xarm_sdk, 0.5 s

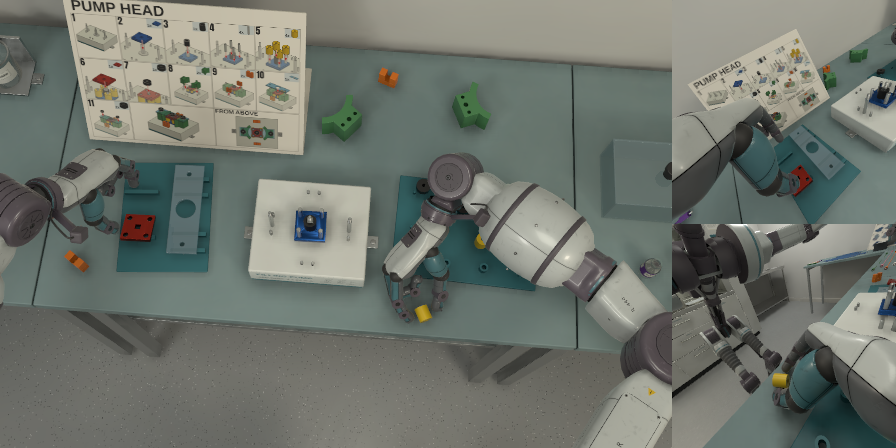R 576 -120 19, -64 -29 -71, -42 91 1, 19, tips 22 31 153, 23 86 155, 9 54 93. L 683 413 160, -5 -20 -98, -97 24 0, 43, tips 21 -15 153, 21 -101 154, 8 -55 93. Base. Camera 250 21 1437, 32 2 -95, 8 -100 1
right.set_servo_cartesian([576.4, -120.5, 19.0, 179.5, -44.7, -154.7])
right.set_gripper_position(136)
right.move_thumb(21.8, 30.8, 153.0)
right.move_index(22.7, 86.1, 155.2)
right.move_middle(8.7, 54.4, 93.1)
left.set_servo_cartesian([683.4, 412.8, 159.8, -179.8, -11.9, -103.9])
left.set_gripper_position(306)
left.move_thumb(21.3, -14.6, 153.2)
left.move_index(21.3, -101.0, 154.4)
left.move_middle(8.4, -54.7, 93.0)
base.move(0.0, 0.0, 0.0)

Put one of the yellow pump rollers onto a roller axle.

right.set_servo_cartesian([576.4, -120.3, 18.9, 179.5, -44.6, -154.7])
right.set_gripper_position(83)
right.move_thumb(20.9, 34.7, 153.0)
right.move_index(23.3, 78.6, 155.2)
right.move_middle(8.7, 54.4, 93.3)
left.set_servo_cartesian([683.4, 412.6, 159.8, -179.9, -11.9, -103.9])
left.set_gripper_position(308)
left.move_thumb(21.3, -14.2, 153.2)
left.move_index(21.3, -100.7, 154.4)
left.move_middle(8.5, -54.7, 93.1)
base.move(0.0, 0.1, 0.0)
